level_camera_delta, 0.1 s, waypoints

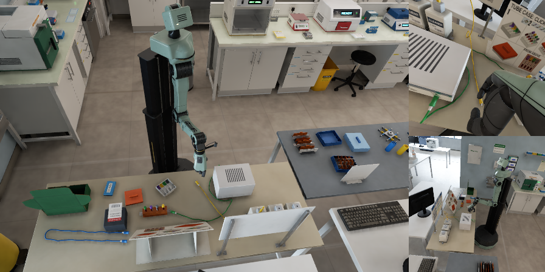R 88 1450 984, 16 93 32, -9 34 -94, 14, tips 22 33 129, 23 80 131, 8 52 89, -13 48 80. Base. Camera 1571, 5 75 66, 100 -6 0

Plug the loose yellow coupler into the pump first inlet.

R491503483493460500501t500501500i500501500m499500500r500500500 B500500500
